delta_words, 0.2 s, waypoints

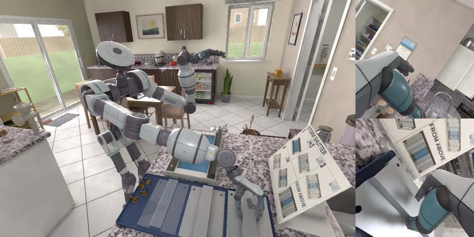R 266 690 477, -14 86 -48, 96 0 -28, 27, tips 22 25 153, 22 90 154, 9 54 86. L 247 168 1244, 56 24 -80, -82 33 -47, 119, tips 21 14 152, 30 -130 154, 6 -130 154. Base. Camera 731, -2 44 90, 100 5 0

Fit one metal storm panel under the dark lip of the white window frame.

R left 4 up 43 away 4 ccw 1 close 15t503536490i505466490m500500497 L left 1 away 1 B500500500
